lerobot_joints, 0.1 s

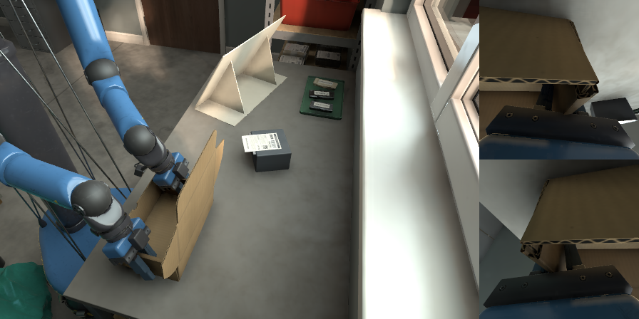R joints -5 8 85 -5 -62 -9, 596 -188 31, 51 -3 -86, -21 96 -16, 24. L joints -30 11 81 -25 -76 42, 543 54 27, 44 22 -87, -20 97 15, 24. Torso joints 693. Base. Camera 940 -391 738, -34 62 -71, 88 48 0
{"right_j1.pos": -4.8, "right_j2.pos": 7.8, "right_j3.pos": 84.9, "right_j4.pos": -4.8, "right_j5.pos": -62.2, "right_j6.pos": -9.1, "right_grip.pos": 26, "left_j1.pos": -29.9, "left_j2.pos": 11.0, "left_j3.pos": 80.7, "left_j4.pos": -25.0, "left_j5.pos": -75.9, "left_j6.pos": 41.9, "left_grip.pos": 26, "t1.pos": 693.4, "forward.pos": 0.0, "left.pos": 0.0, "turn_left.pos": 0.0}

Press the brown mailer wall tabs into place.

{"right_j1.pos": -4.7, "right_j2.pos": 7.6, "right_j3.pos": 83.5, "right_j4.pos": -5.0, "right_j5.pos": -60.3, "right_j6.pos": -8.8, "right_grip.pos": 25, "left_j1.pos": -30.5, "left_j2.pos": 10.2, "left_j3.pos": 81.5, "left_j4.pos": -27.1, "left_j5.pos": -75.4, "left_j6.pos": 43.0, "left_grip.pos": 26, "t1.pos": 692.6, "forward.pos": 0.0, "left.pos": -0.1, "turn_left.pos": 0.0}
